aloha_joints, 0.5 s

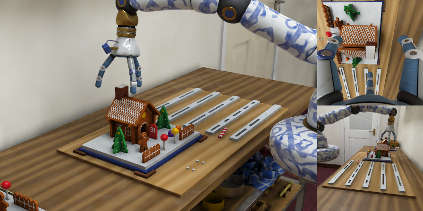R joints -3 57 -26 45 31 83 37, 682 -31 971, 2 17 -99, 60 -79 -12, 140, tips 0 -77 147, 68 39 147, -68 39 147. Torso joints 513. Camera 314 1274 1397, 18 -92 -34, -98 -20 1
[-0.052, 0.987, -0.454, 0.790, 0.548, 1.453, 0.638, 0.98, 0.000, -0.077, 0.147, 0.068, 0.039, 0.147, -0.068, 0.039, 0.147, 0.513]

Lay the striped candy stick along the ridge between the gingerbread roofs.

[-0.065, 0.905, -0.464, 0.845, 0.513, 1.477, 0.599, 0.72, 0.000, -0.062, 0.147, 0.049, 0.028, 0.147, -0.047, 0.027, 0.147, 0.513]
